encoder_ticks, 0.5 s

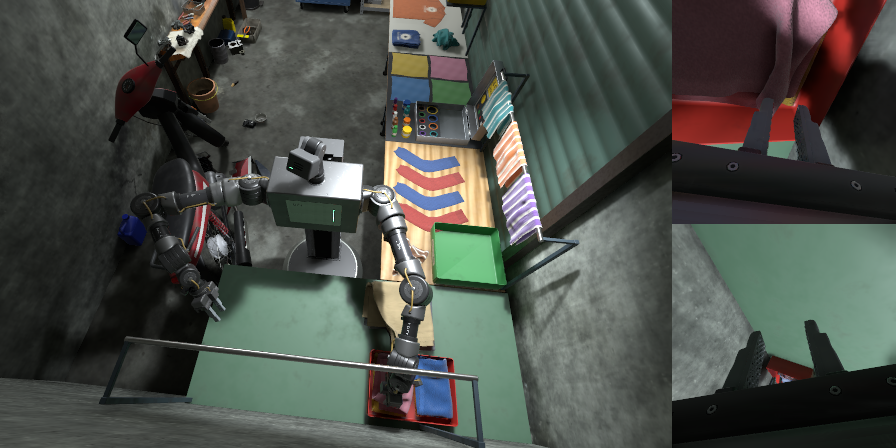R joints 104 71 -105 120 -48 0 41, 523 -334 1007, 44 43 -79, -87 -2 -50, 43. L joints 93 24 -118 44 -53 19 29, 750 343 903, 30 -11 -95, 95 2 30, 23. Torso joints 734. Base. Camera 771 124 2278, -48 -3 -88, -9 100 2
3230,2857,851,3411,1502,2047,2517,43,3105,2320,708,2549,1447,2263,2383,23,734,0,0,2048

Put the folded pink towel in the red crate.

3229,2856,850,3410,1503,2045,2516,43,3164,2397,729,2706,1432,2210,2430,23,734,0,0,2048
